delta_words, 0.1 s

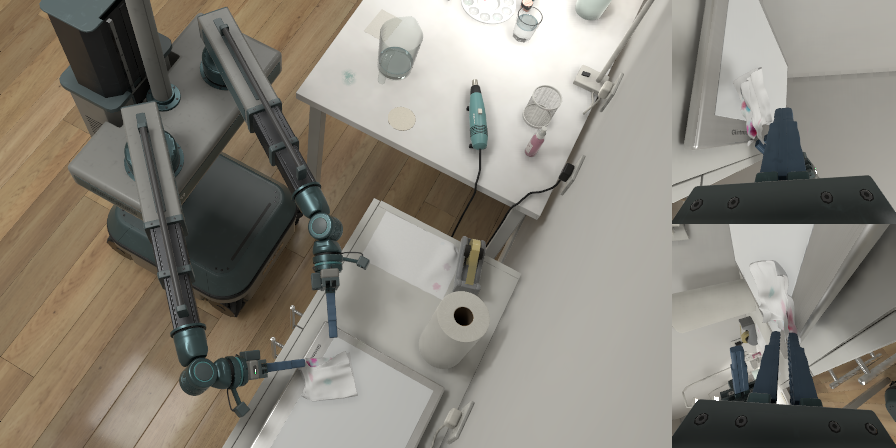R 11 1575 391, 86 45 24, -49 85 17, 9. L 89 1520 448, 9 22 -97, 1 -98 -22, 0. Camera 2423, 6 90 42, 100 -6 0

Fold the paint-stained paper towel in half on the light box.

R left 18 up 9 near 6 tipaway 1 tipright 2 close 1 L right 0 open 1
